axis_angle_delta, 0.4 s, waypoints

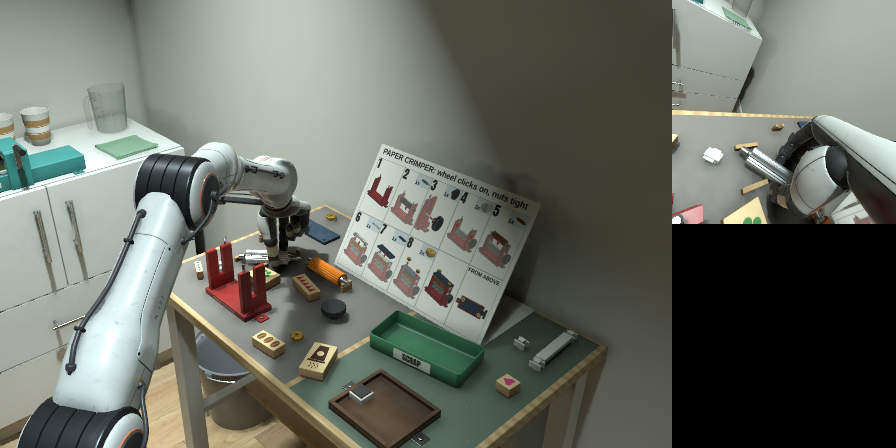R 810 317 22, 0 0 -100, 87 50 0, 25, tips 22 43 176, 33 89 178, 9 89 178, -14 57 90, -30 56 81. Base. Camera -246 -558 831, 73 49 -47, 55 -83 0

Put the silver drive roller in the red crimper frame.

position: 0.0 0.0 2.7; rotation: -0.10 -0.07 -0.99 0.3; gripper: 1.0; thumb: 0.3 3.4 -1.2; index: -0.2 -1.7 -0.6; middle: -0.1 -1.8 -0.8; ring: 0.0 0.1 -0.7; little: 0.0 0.2 -0.6
base: 0.0 0.0 0.0
